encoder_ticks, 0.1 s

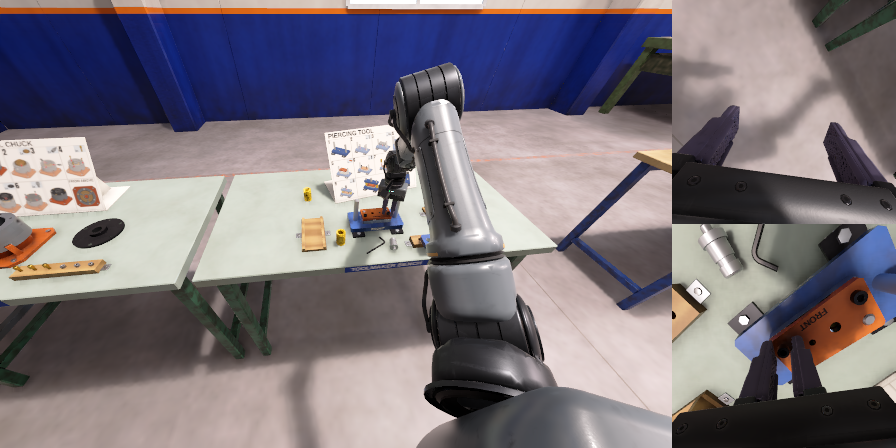R joints -30 136 -72 87 22 41 -147, 183 -773 955, 0 0 -100, 100 -8 0, 20. L joints 40 29 -52 91 -72 -40 -77, 503 96 744, 23 -25 -94, -36 -92 16, 94. Torso joints 367. Base. Head -73 43. Camera 184 -79 1506, 21 -70 -68, -96 -29 0
1712,3595,1231,3041,2293,2516,371,20,2499,2376,1452,3079,1231,1592,1170,94,367,0,0,2048,1215,2538

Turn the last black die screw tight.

1713,3595,1231,3041,2292,2516,374,0,2500,2376,1452,3079,1231,1592,1170,94,367,0,0,2048,1216,2539
